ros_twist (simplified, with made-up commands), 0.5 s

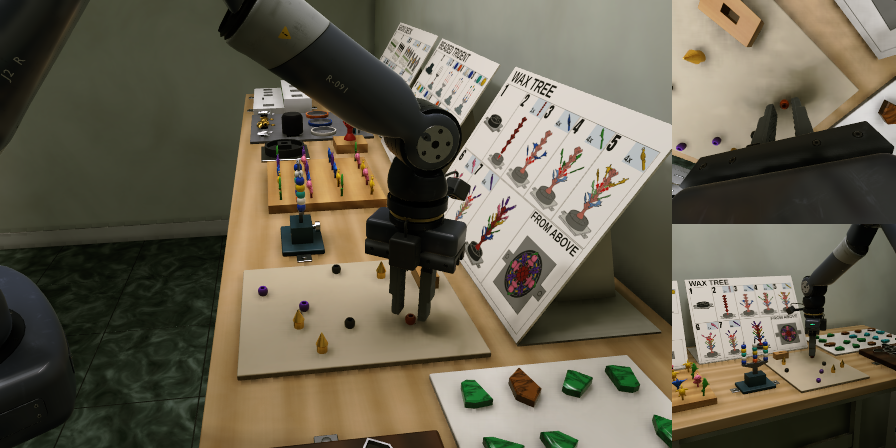R 535 -224 34, 0 0 -100, 39 -92 0, 24. Base. Camera 102 -608 420, 57 70 -43, 77 -63 -1

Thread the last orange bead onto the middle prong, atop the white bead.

twist: {linear: {x: -0.001, y: 0.000, z: -0.022}, angular: {x: 0.00, y: 0.00, z: 0.00}}
gripper: {position: 0.024}
cmd_vel: {linear: {x: 0.000, y: 0.000}, angular: {z: 0.000}}
